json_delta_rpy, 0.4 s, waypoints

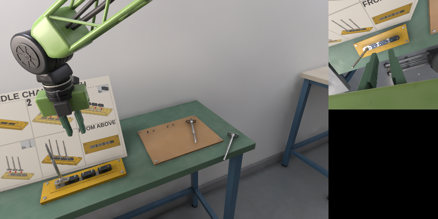R 1061 272 993, 9 -7 -99, -61 -79 0, 24. Base. Camera 568 488 1299, 55 -69 -47, -81 -58 -8

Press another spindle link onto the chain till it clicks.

{"arm": {"position": {"x": -52.4, "y": -143.1, "z": -41.3}, "rotation": {"roll": -11.4, "pitch": -7.3, "yaw": -9.1}}, "base": {"forward": -0.1, "left": -0.2, "turn_left": 0.0}}
